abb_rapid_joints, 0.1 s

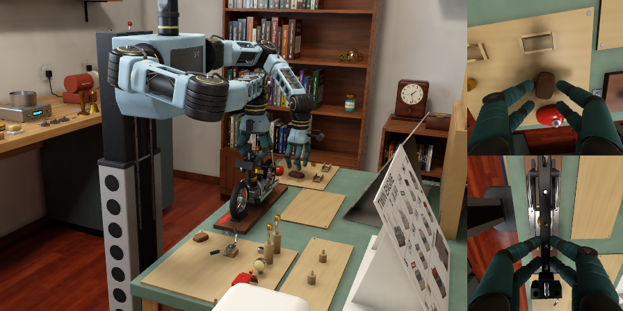R joints 81 21 -92 116 79 -91 96, 336 -15 958, 3 -1 -100, 100 0 3, 7, tips 19 -11 130, 19 12 131, -19 13 130, -19 -11 130. L joints 89 73 -119 115 -103 63 -53, 379 308 855, 0 0 -100, -14 -99 0, 32, tips 19 24 131, 19 -24 131, -19 -25 131, -19 25 131. Torso joints 739. Base. Camera 803 -1242 1370, -38 88 -29, 91 40 2
T_ROB_R: MoveAbsJ [80.9,20.7,-91.6,116.0,78.8,-90.5,95.7], vmax, fine, tool0;
T_ROB_R: g_MoveTo 7.2;
T_ROB_R: Set_thumb [18.6,-11.0,129.6];
T_ROB_R: Set_index [18.6,12.3,130.7];
T_ROB_R: Set_middle [-18.6,12.5,130.2];
T_ROB_R: Set_ring [-18.6,-10.9,130.2];
T_ROB_L: MoveAbsJ [89.3,73.1,-119.2,115.2,-103.2,63.2,-53.1], vmax, fine, tool0;
T_ROB_L: g_MoveTo 32.5;
T_ROB_L: Set_thumb [18.6,24.3,131.3];
T_ROB_L: Set_index [18.6,-24.4,131.2];
T_ROB_L: Set_middle [-18.6,-24.7,131.1];
T_ROB_L: Set_ring [-18.6,25.0,130.8];
Set_torso [739.4];
Set_base [0.0,0.0,0.0];

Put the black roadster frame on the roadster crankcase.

T_ROB_R: MoveAbsJ [80.9,20.6,-91.7,115.9,78.7,-90.5,95.7], vmax, fine, tool0;
T_ROB_R: g_MoveTo 0.0;
T_ROB_R: Set_thumb [18.6,10.1,118.4];
T_ROB_R: Set_index [18.6,-23.7,104.7];
T_ROB_R: Set_middle [-18.6,-22.5,105.2];
T_ROB_R: Set_ring [-18.6,23.7,106.5];
T_ROB_L: g_MoveTo 32.7;
T_ROB_L: Set_thumb [18.6,24.5,131.3];
T_ROB_L: Set_index [18.6,-24.4,131.6];
T_ROB_L: Set_middle [-18.6,-25.0,130.5];
T_ROB_L: Set_ring [-18.6,25.1,130.7];
Set_base [0.1,-0.1,0.0];
